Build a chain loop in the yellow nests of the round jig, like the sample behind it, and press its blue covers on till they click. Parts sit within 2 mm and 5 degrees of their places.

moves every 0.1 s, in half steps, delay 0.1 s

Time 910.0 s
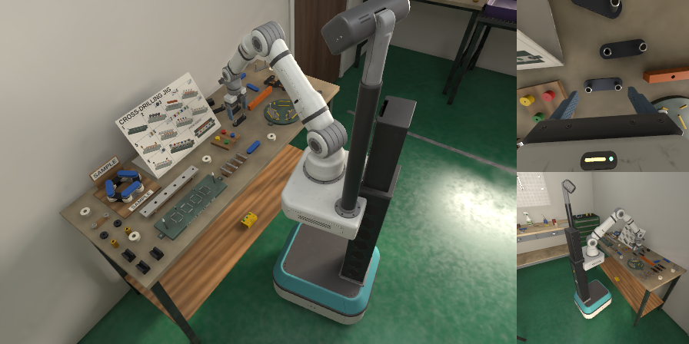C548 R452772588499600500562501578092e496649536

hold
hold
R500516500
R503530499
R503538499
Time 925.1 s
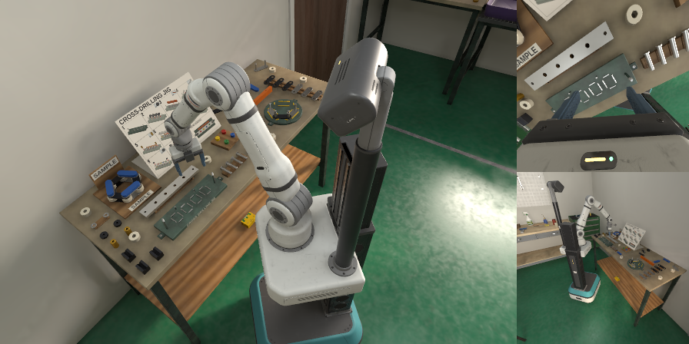C548 R419750489500600500594500535087e468627440

B519484411
B521480419
B518485422
B517484422
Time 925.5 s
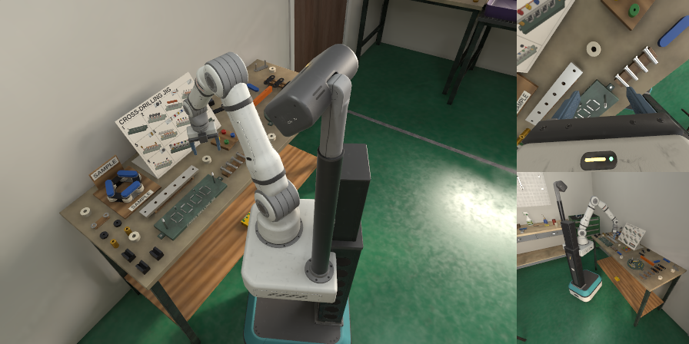C548 R431750508500600500599500513087e470627451

B518479431
B514481431
R502498496 B511482432
B512477443
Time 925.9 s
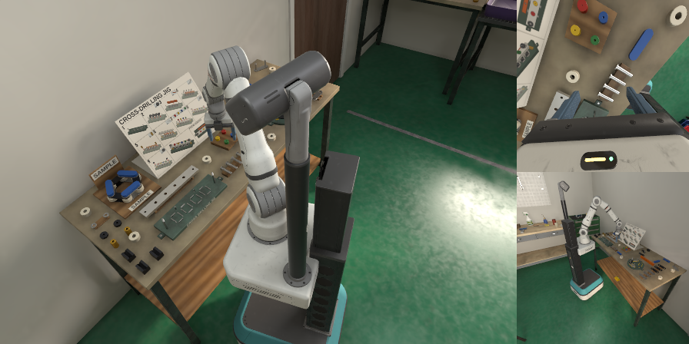C548 R446748523499600501600501491087e471627460

B510476446
B507478451
R503492490502498501500 B506475459
R497502501 B505473468
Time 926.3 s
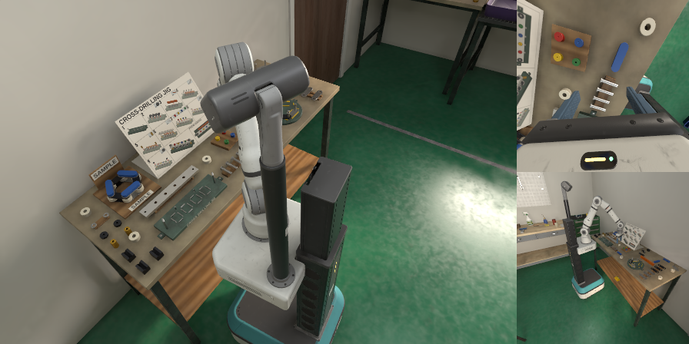C548 R457749533499600500598501478087e473627466

B502474473
B501473480
B500472486
B498472490
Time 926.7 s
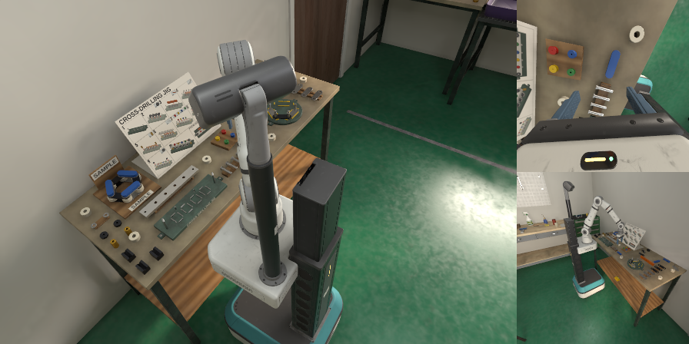C548 R461749536499600500596501473087e474627468

R497500501
hold
hold
hold
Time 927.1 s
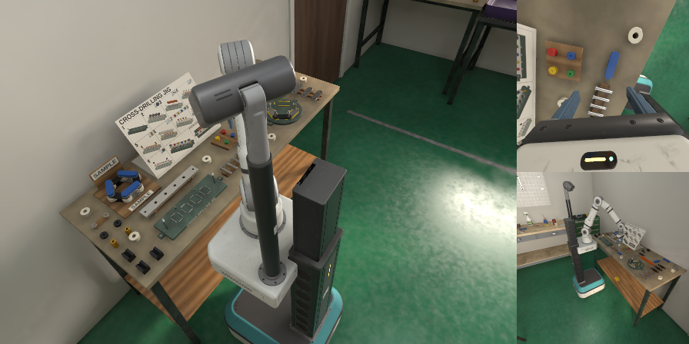C548 R461749535499600500596501473087e474627468

hold
R475502483500496500467 B500500500
R445506466500490500500
R419510451500486500500
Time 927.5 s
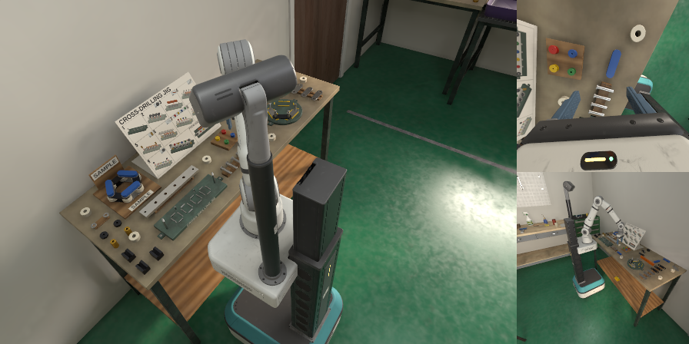C548 R456750532500600500597500476083e472626467

R411510445500484500500
R408512442500484500500
R404512442500482500500
R405512440499482502500
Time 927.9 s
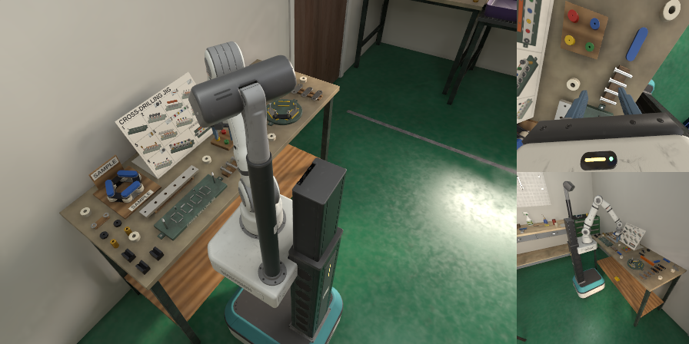C548 R437752520500600501599500488054e464626462

R407510441499484502500
R408512442499484502500
R407514439499482502500
R410512434499482502500
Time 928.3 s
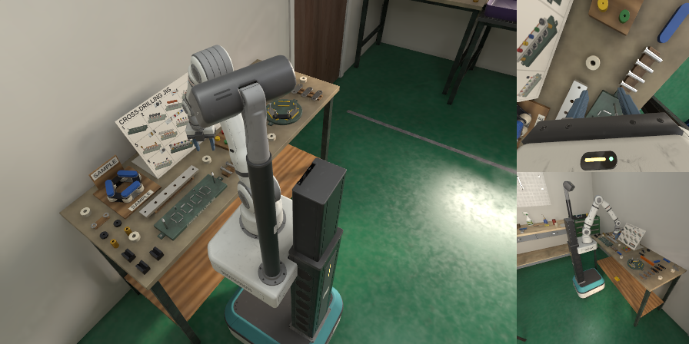C548 R418755508500600500600500500054e455626458

R414512431499482502500
R415512427500482500500
R418512426500482500500
R423512422499482502500
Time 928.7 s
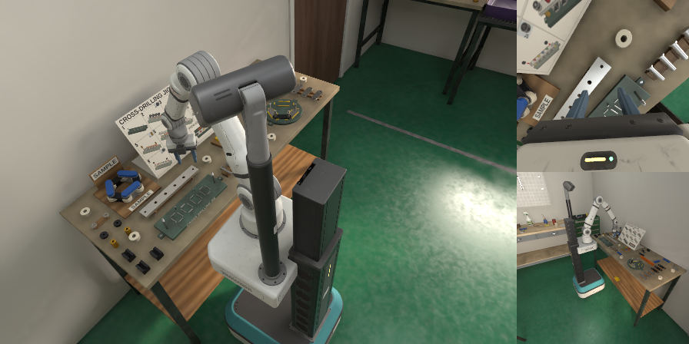C548 R401757493500600501599500513054e446627453

R426512419499482502500
R430512416499482502500
R431512413497482501500
R436512408497482501500
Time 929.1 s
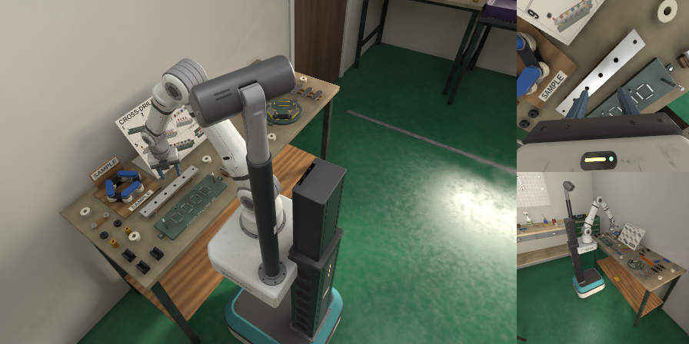C548 R384760473500600500596500527054e438629447

R438512407500484500500
R442512405500482500500
R445512404499482502500
R447512405499482502500
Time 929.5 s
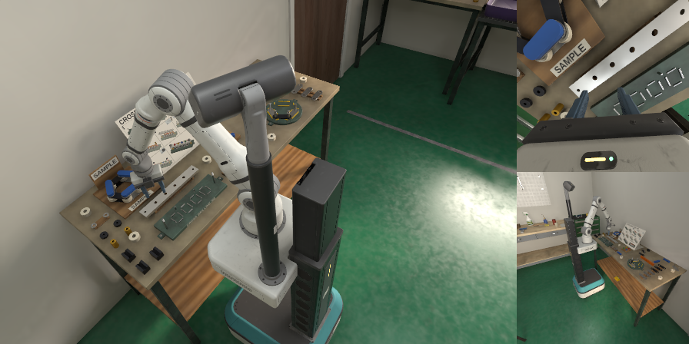C548 R374762456500600500593500538054e430632439

R447512403499482502500
R447512403498482499500
R448512406498484499500
R453520414500486500500
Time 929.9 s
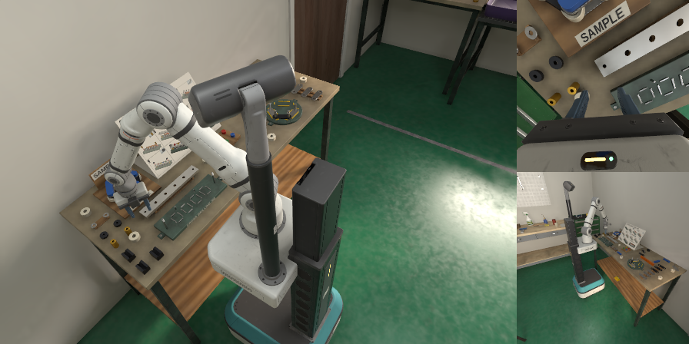C548 R362765434500600500587500550054e423635429

R458526426499488502500
R471528450
R485524472
R495516488
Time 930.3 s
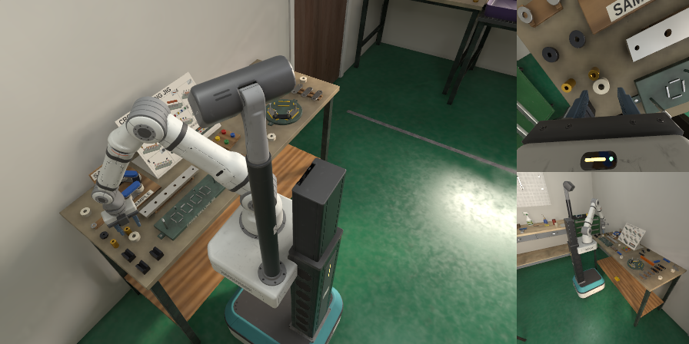C548 R357770425500600500584500554054e416640424

R499510497
R500506500
hold
hold
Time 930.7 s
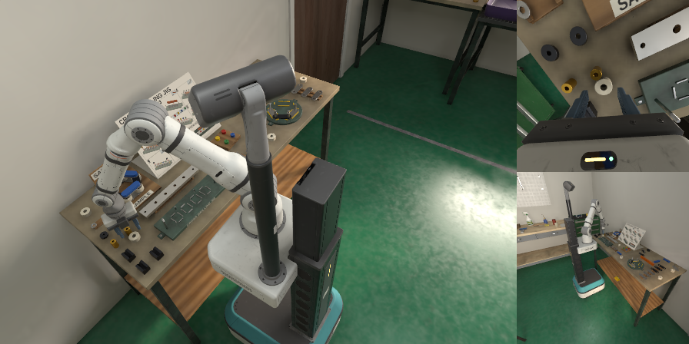C548 R357772424500600500584500553054e415641424

hold
R502518501
R502536501
R502544501
R502538501
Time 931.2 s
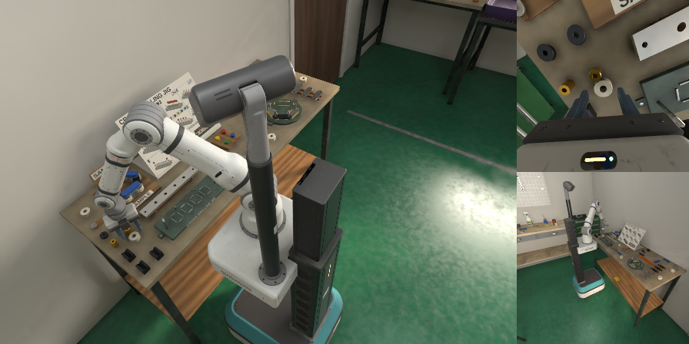C548 R357777424500600500585500553054e412644424

R503530499
R500522500
R500512500
hold
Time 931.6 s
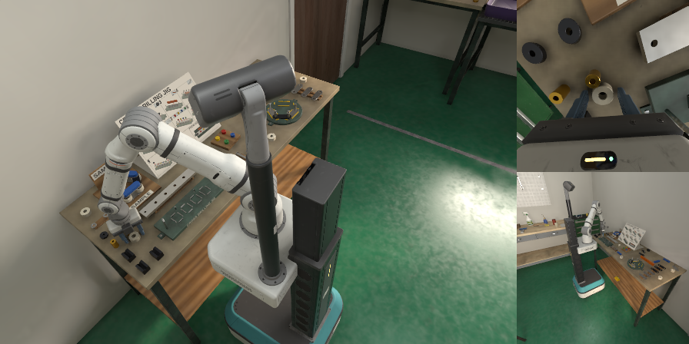C548 R357783424500600500585500553054e409647424

hold
R500498500500500500476
hold
R500500500
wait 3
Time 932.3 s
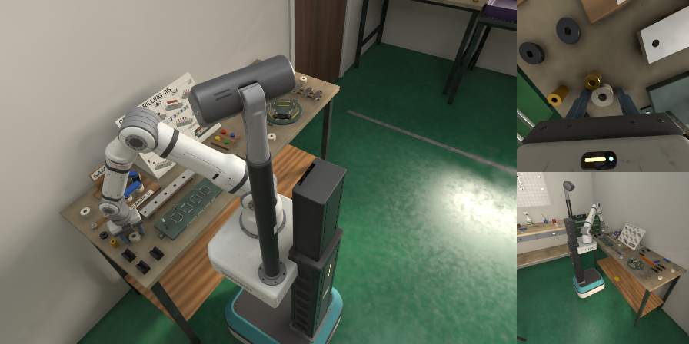C548 R357783424500600500585500553054e409647424

hold
hold
hold
hold
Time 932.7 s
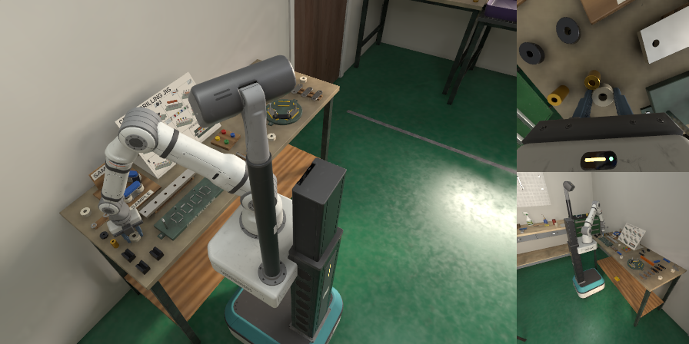C548 R357783424500600500585500553038e409647424

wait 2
R500468500
R502434501
R509406509
R520404523
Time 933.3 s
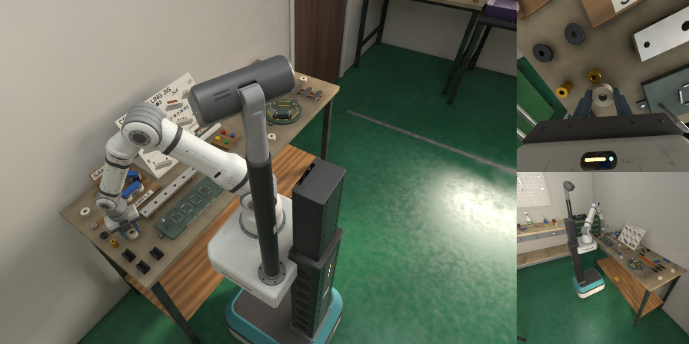C548 R358772425499600500585501553038e416640424

R541426549
R561458570
R570484584
R571496586
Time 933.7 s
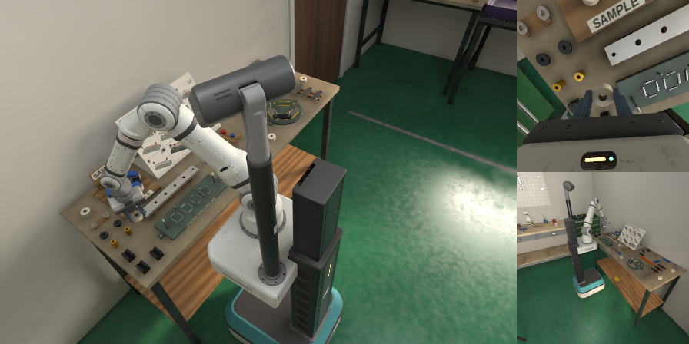C548 R368761438499600499585501553038e428631430

R573502587
R575502588
R575502588
R573502587
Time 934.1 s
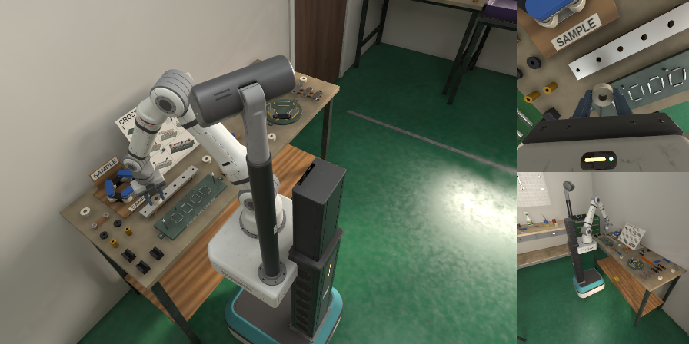C548 R383761456499600499585501553038e436628438

R573500587
R573500587
R573502587
R573502587
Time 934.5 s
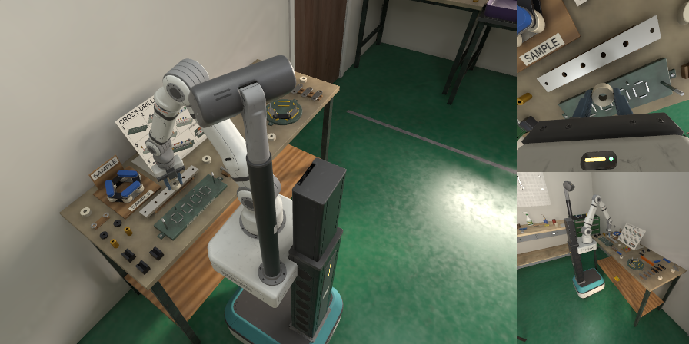C548 R398762474499600499585501553038e444626446

R573500587
R575500588
R574502590
R572502589
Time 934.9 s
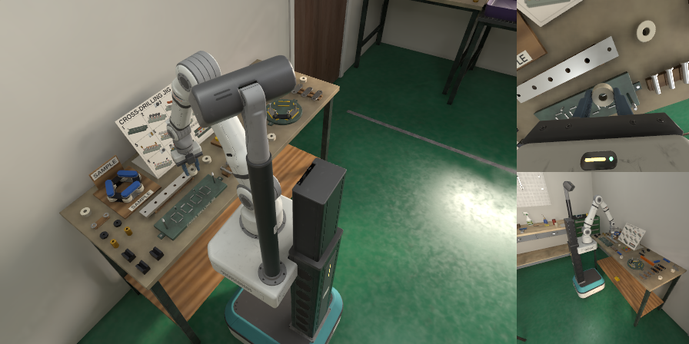C548 R414762492499600499585501553038e451626455

R572502589
R573500587
R574500590
R574502590
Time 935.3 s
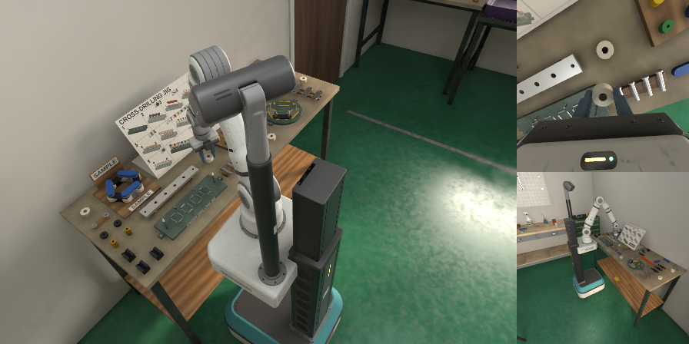C548 R429762510499600499584501553038e457628464

R572502589
R572502589
R574502590
R574502590
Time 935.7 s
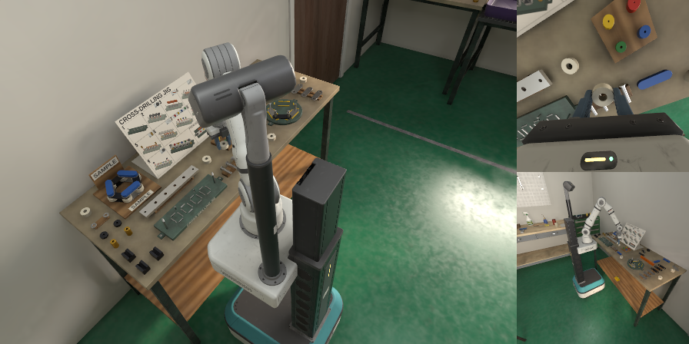C548 R444763528499600499584501553038e464631473

R572500589
R573500587
R573502587
R573502587
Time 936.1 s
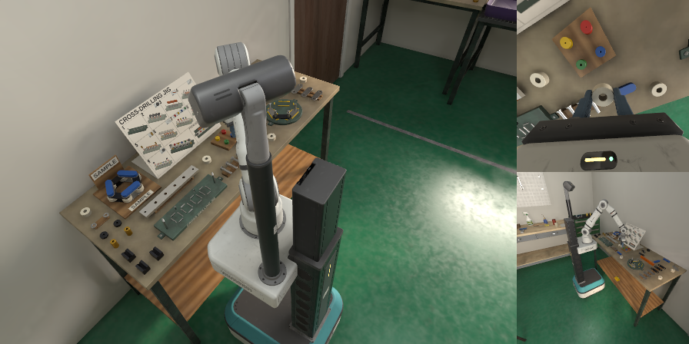C548 R459763546499600499584501554038e471637483

R573502587
R573500587
R573500587
R573500587
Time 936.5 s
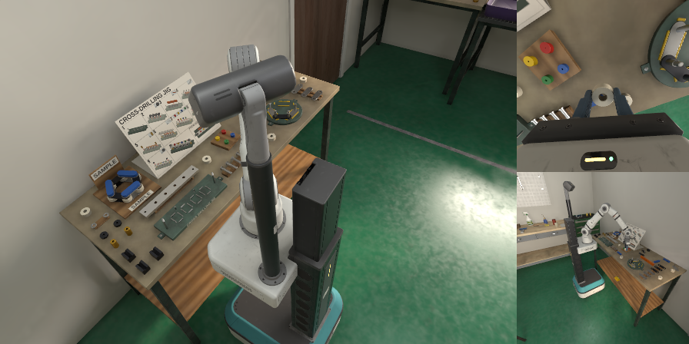C548 R474763564499600499584501554038e479645493

R574502585
R572502584503500499500
R565502576
R556500568
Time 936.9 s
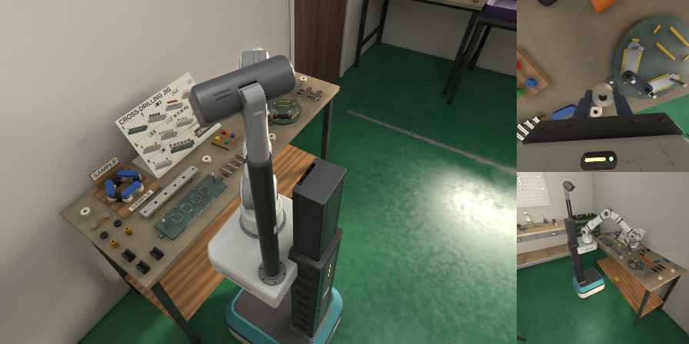C548 R488764582499600500584501554038e486656502

R542500550
R530500535
R515504519
R505508507
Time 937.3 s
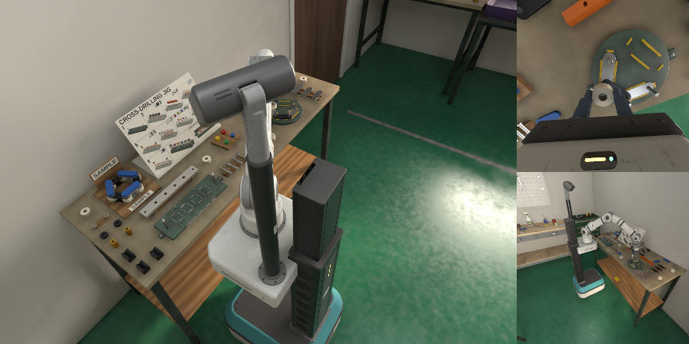C548 R495764590499600500584501554038e489663507

hold
hold
hold
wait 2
R508504493
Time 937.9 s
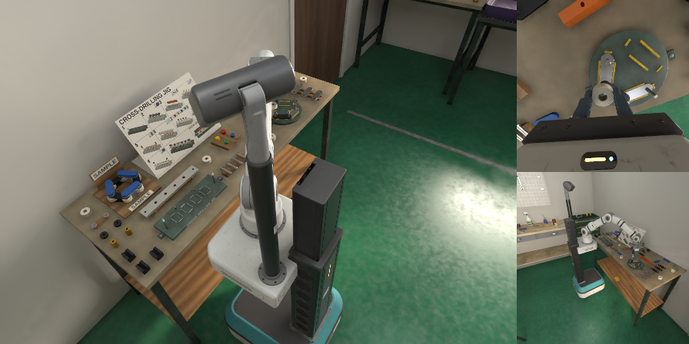C548 R495765590499600501584500554038e489663507

R515510487498500499500
R514522489
R506532496
R502534501
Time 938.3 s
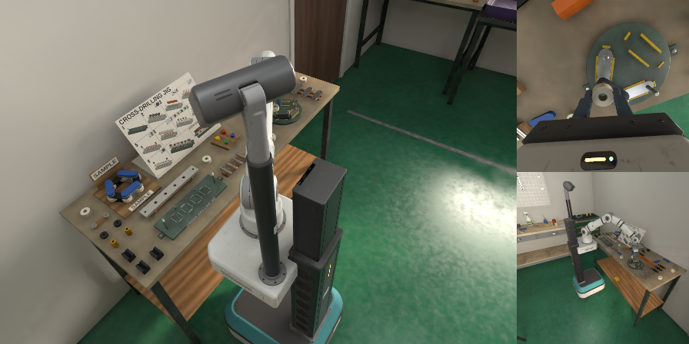C548 R497769588499600500584501554038e490664508

R500526500
R500522500
R498526499
R500528500
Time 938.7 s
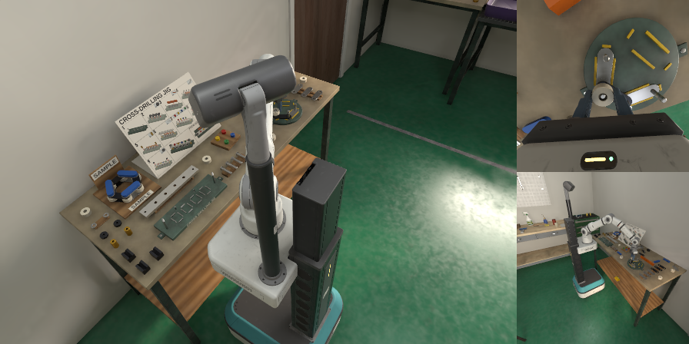C548 R497774588500600500584501554038e491667509

R500524500
R500514500
hold
R500502500
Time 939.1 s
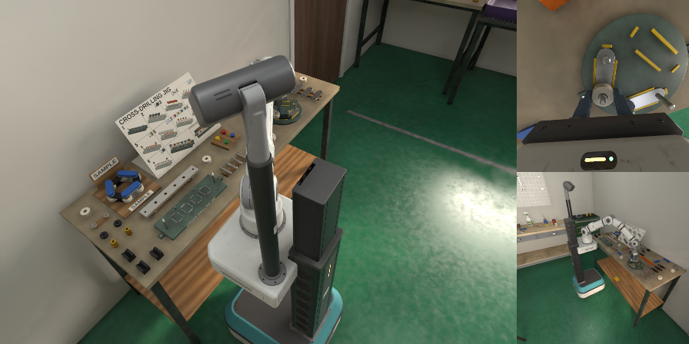C548 R498778588500600500584501554038e491669510

hold
R500502500500500500511
hold
hold
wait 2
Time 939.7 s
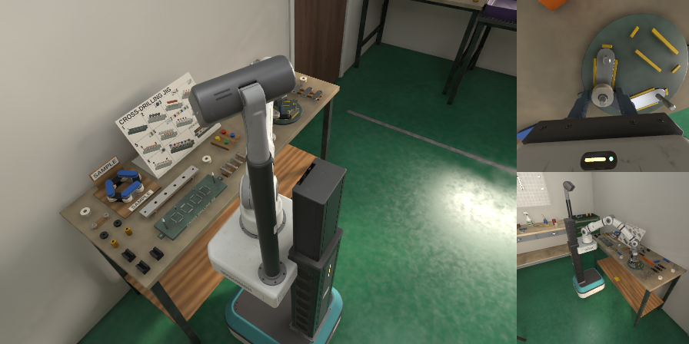C548 R498778588500600500584501554049e491669510

hold
R500468500
R495436496500500500505
R475424483
R448438465
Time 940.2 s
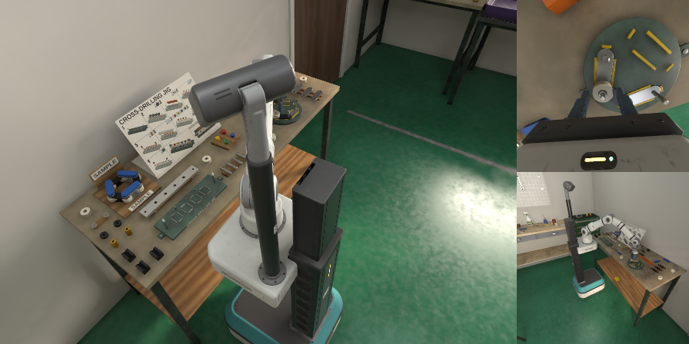C548 R496768587499600500584500554049e489662507

R424462451
R411482441
R406494438
R405496440
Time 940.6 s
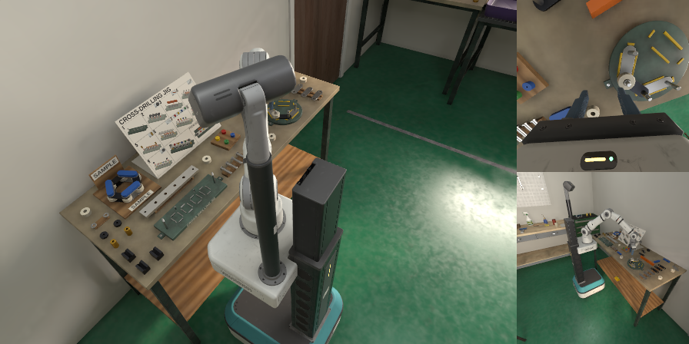C548 R478763576500600500584500554054e481651499

R406494438
R406494438
R406494438
R406496438
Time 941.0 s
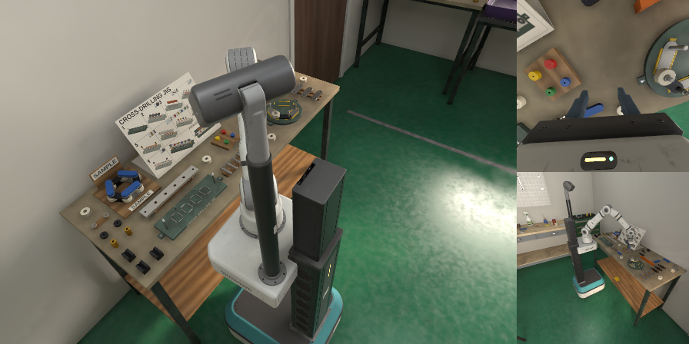C548 R461762564500600500584500554054e471644492

R406494438
R404494437
R406494438
R406496438
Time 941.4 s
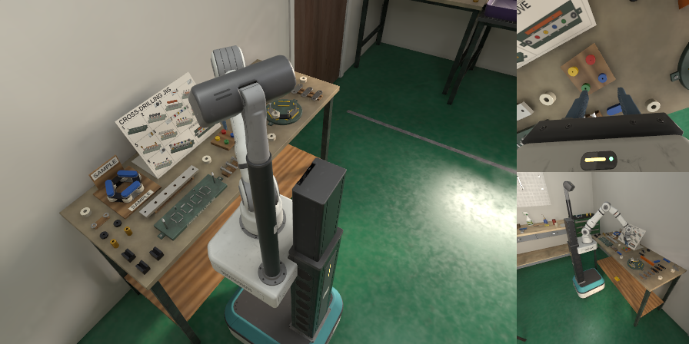C548 R439761550500600500584500554054e461640484

R406494438
R406494438
R406494438
R406496438
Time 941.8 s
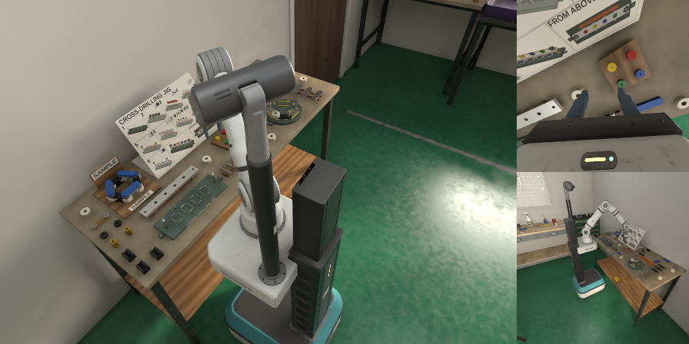C548 R422760539500600500584500554054e452637477

R406496438
R406494438
R406494438
R406494438
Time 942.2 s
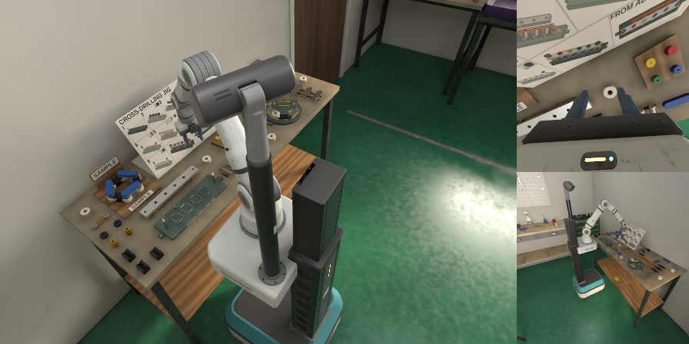C548 R403759526500600500584500554054e443637471

R404494437
R406494438
R406496438
R406496438501500503500
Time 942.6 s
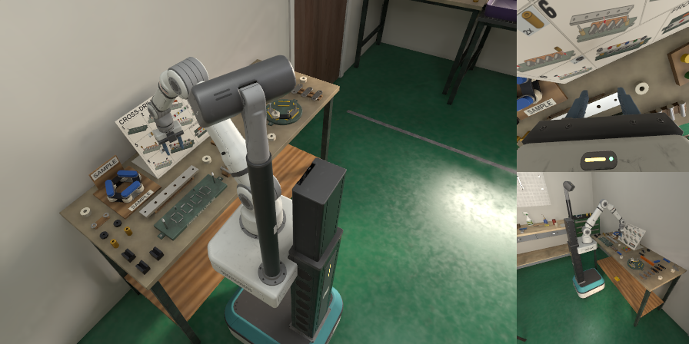C548 R383758513500600500584500554054e434639465

R405494440
R406496438
R406498438
R406500438
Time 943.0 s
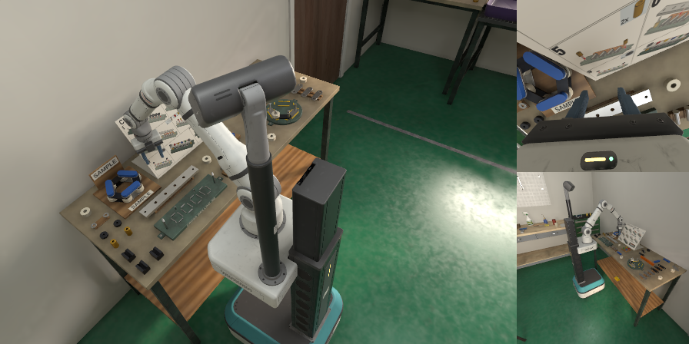C548 R361757498500600500584500554054e424642459

R406504438
R406506438
R406508438
R406510438
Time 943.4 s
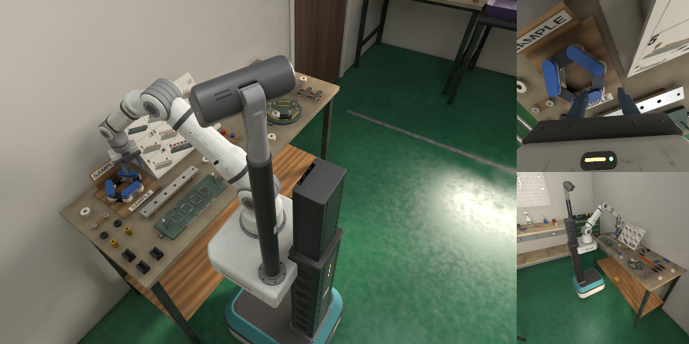C548 R342758485500600500584500554054e414649453

R406512438
R406514438
R407516439
R407518439
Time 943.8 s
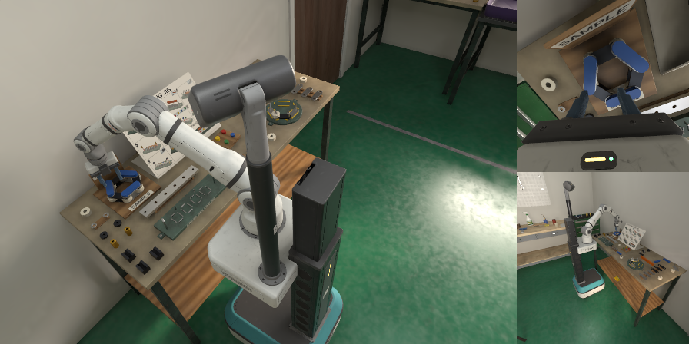C548 R322761472500600500584500554054e402661448

R407518439
R407520439
R416524445
R429530454
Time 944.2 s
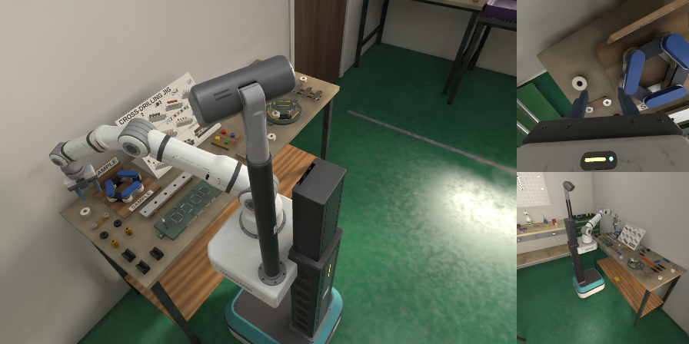C548 R305764461500600500584500554054e391679442

R456530472
R481528489
R496518498
R500512500
